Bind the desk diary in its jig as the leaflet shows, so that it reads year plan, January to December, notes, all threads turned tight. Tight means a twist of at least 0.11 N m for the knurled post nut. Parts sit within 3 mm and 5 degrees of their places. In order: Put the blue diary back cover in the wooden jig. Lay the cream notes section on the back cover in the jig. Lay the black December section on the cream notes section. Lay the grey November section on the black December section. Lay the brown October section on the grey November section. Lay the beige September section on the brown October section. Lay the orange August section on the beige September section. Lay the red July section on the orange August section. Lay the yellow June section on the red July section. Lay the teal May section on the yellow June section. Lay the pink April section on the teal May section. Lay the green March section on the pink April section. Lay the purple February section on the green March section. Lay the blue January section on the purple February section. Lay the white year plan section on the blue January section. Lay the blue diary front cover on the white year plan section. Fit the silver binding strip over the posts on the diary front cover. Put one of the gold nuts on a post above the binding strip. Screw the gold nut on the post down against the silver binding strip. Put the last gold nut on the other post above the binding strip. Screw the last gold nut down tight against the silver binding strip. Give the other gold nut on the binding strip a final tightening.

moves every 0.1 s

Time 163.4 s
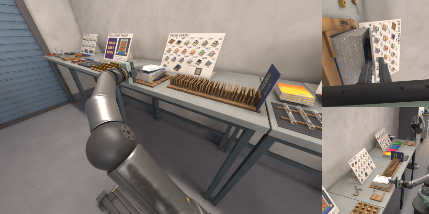C534 R472541419557500582500400500012e473549287 E491534

R500500490
R501499479
R503497472e505487472
R506496472
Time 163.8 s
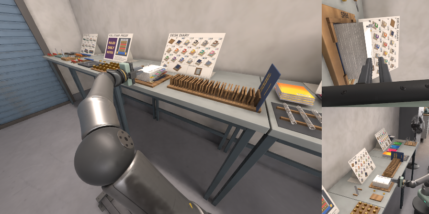C534 R472541411557500582500400500012e474546280 E491534

R504498482e512487486
Re515489501
Re516491508
Re516492509
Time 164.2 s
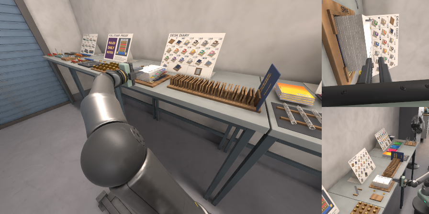C534 R473540406557500582500400500012e480541277 E491534

Re515493508
Re514493508
R504499497498500498504
R512500491496500495500
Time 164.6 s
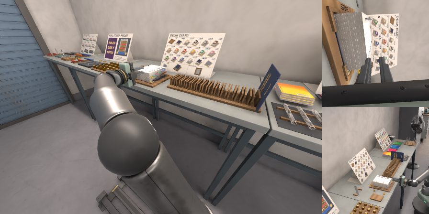C534 R475540405557500582498400502016e486537280 E491534

R523501483494500491500
R536501475492500488500
R544501469490500486500
R547502468489500485500
